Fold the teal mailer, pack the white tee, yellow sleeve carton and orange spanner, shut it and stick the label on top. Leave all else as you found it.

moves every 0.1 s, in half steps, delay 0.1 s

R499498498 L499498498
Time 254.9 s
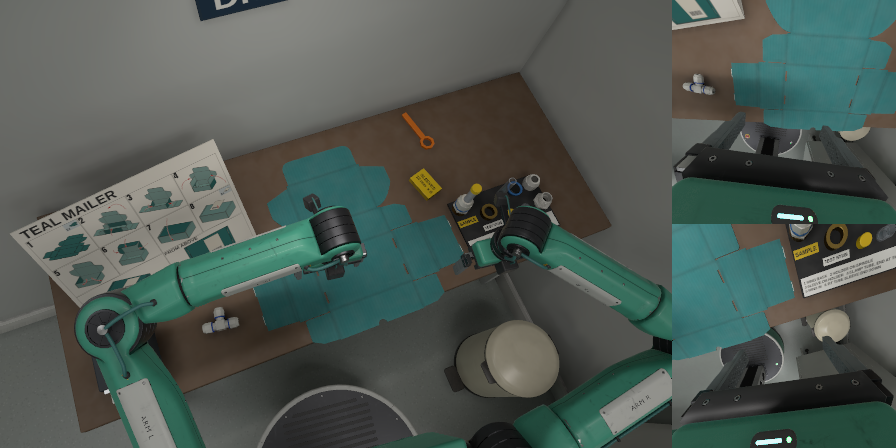C569 R599749322500600499597500523110e677707273 L513738315500600500597500524110e428695280

R499494498 L499496498
R499486498e499488502 L499488498e502490501
R499476498e499476504 L499476498e502478501
R499464498e499464504 L499464498e501468502
R499456498e499456504 L499456496e501460502
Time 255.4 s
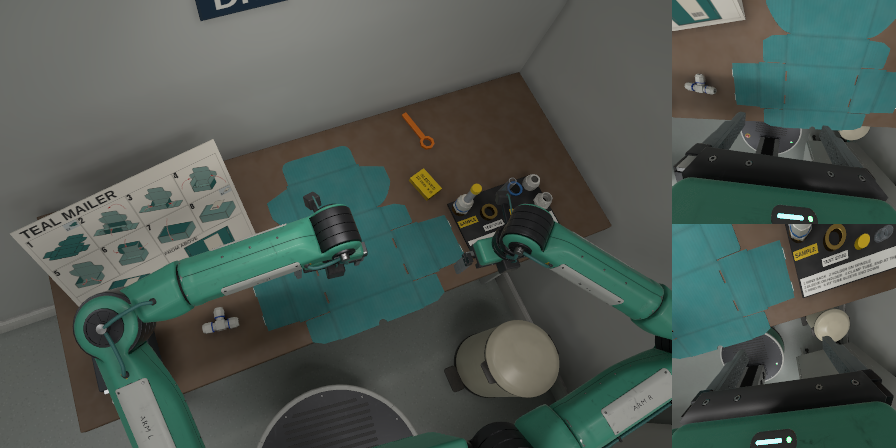C569 R599747322500600499597500523110e677705273 L513735315500600500597500524110e428693280

R499446498e497450503 L499446498e502452501
R499442498e497450503 L499442498e502452499
R499446498e497456503 L499448498e502456501
R499454498e499458504 L499454498e502460501
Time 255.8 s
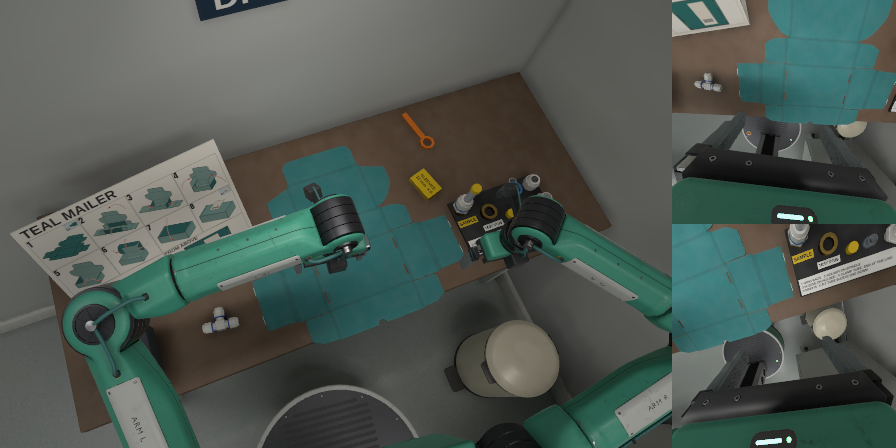C569 R599736322500600499597500523110e677695273 L513725315500600500597500524110e428683280

R499458498e499458502 L499458498e499462502
R499456498e499456502 L499458498e499460502
R499452498e499454504 L497452497e500456500
R499454498e497454503 L497454497e502456501
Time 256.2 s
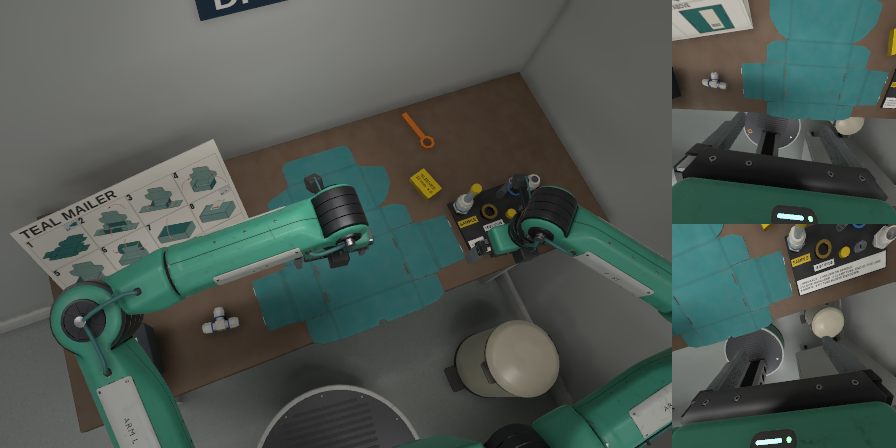C569 R600727322500600499597500523110e677687273 L513716315500600500597500524110e428675280

R497454497e497456503 L499454498e502460501
R497460497e499460504 L499462498e501464502
R499456498e499458502 L499456498e501460502
R499454498e499456502 L499456498e501458502
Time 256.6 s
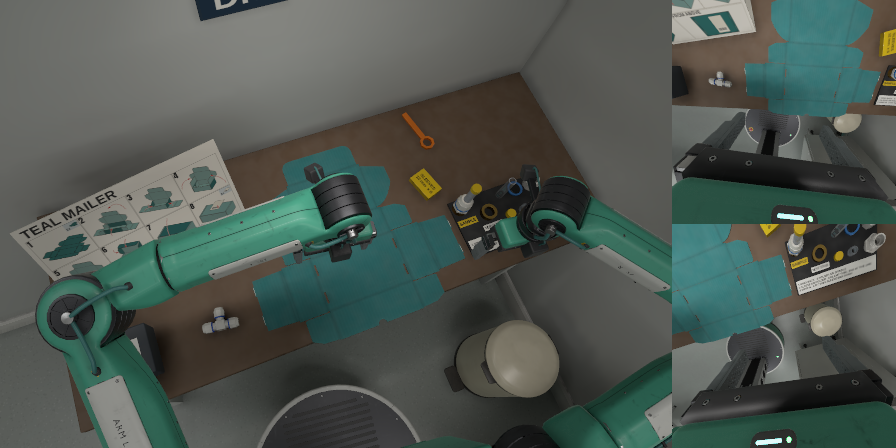C569 R599718322500600499597500523110e676678273 L513707315500600500597500524110e428666279

R499452498e499454502 L499452496e502456501
R499456498e499456502 L499456496e501460502
R499452498e499454502 L499454498e502458501
R499456498e499456502 L499456498e502460501
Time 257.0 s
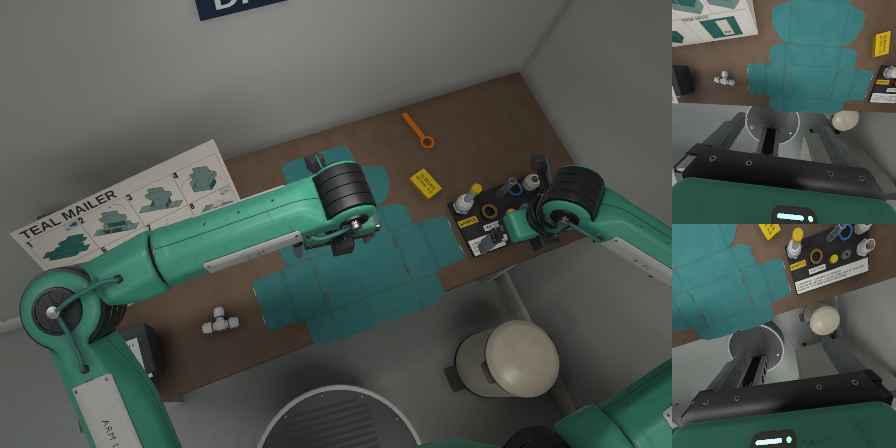C569 R599709322500600499597500523110e677669273 L513698315500600500597500524110e428656280

R499458498e499458504 L497458497e502462501
R499462496e499460504 L497462497e499464502
R499468496e499460502 L499468498e499466504
R497480497e499472502 L499480498e499476502
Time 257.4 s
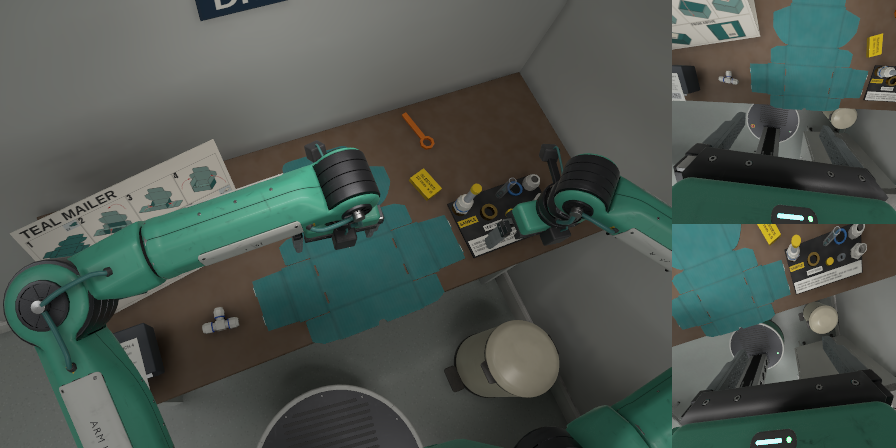C569 R600701322500600499597500523110e677660273 L513689315500600500597500524110e428648280

R497490497 Le503494503
hold
L499496498
R499496498
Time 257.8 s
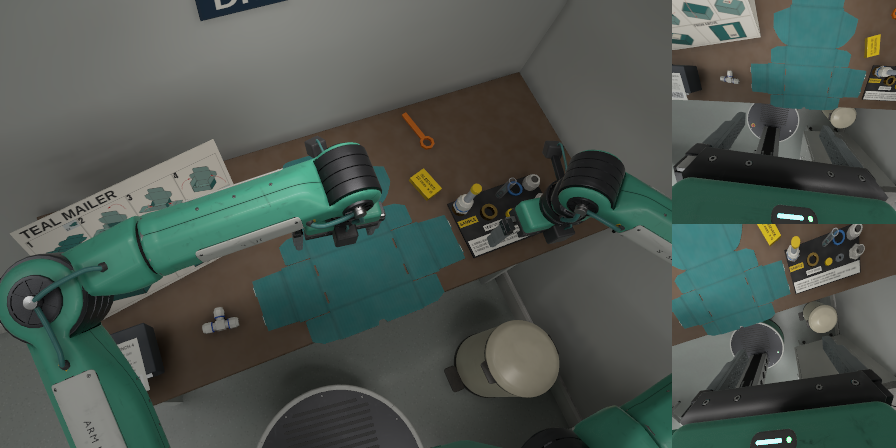C569 R599698322500600499597500523110e677656273 L513687315500600500597500524110e428645280

hold
B500499501
B501490506
B503475516
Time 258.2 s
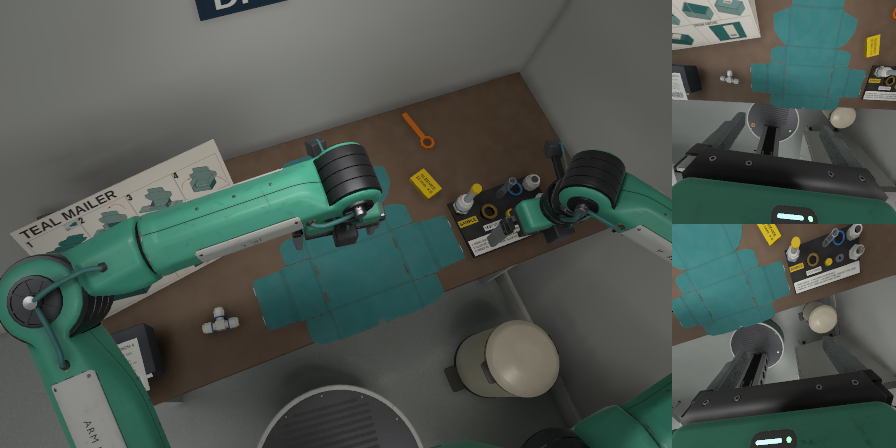C569 R599698322500600499597500523110e677656273 L513687315500600500597500524110e428645280

B505461526
B506452531
B506450531
B505455528
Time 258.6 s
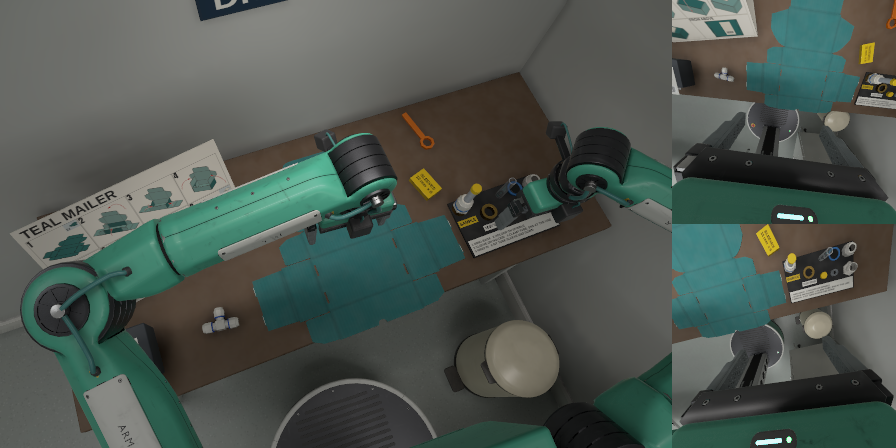C569 R605698333500600499595500530110e684657287 L520687320500600500595500531110e435645278

B503468521
B502484511
hold
hold
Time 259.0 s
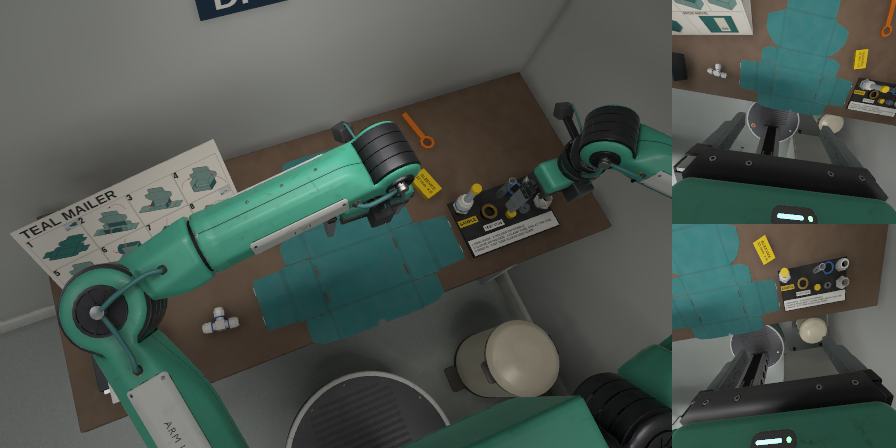C569 R609698340500600499594501535110e691656302 L525687323500600500593500536110e443645276

hold
hold
hold
hold
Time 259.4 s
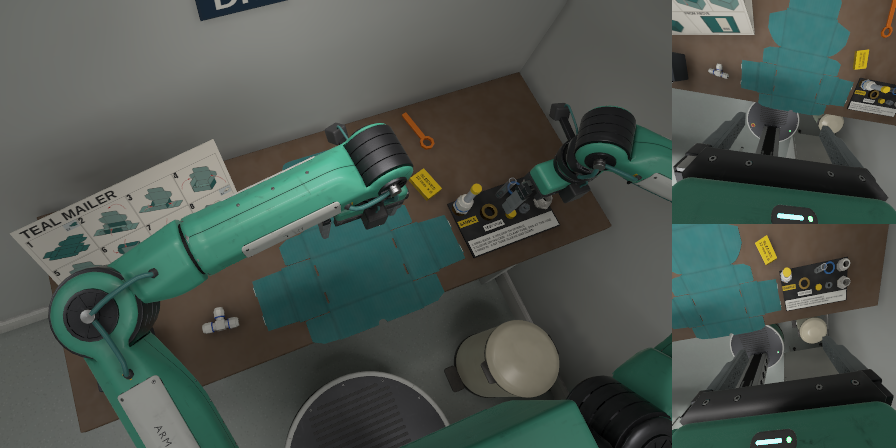C569 R608698340500600499594500535110e691656301 L524687323500600500593500536110e443645276

hold
hold
hold
hold
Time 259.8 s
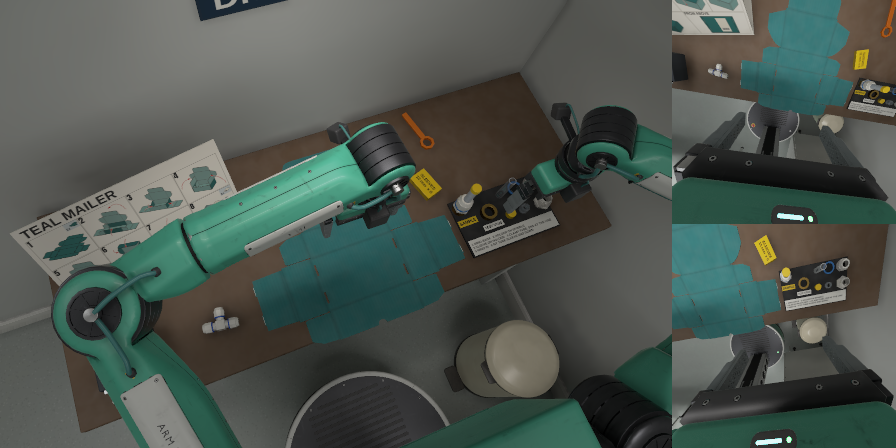C569 R608698340500600499594500535110e691656301 L524687323500600500593500536110e443645277

hold
L504500495499498498500
L509500492498496493500
L516502488495492488500e499506502
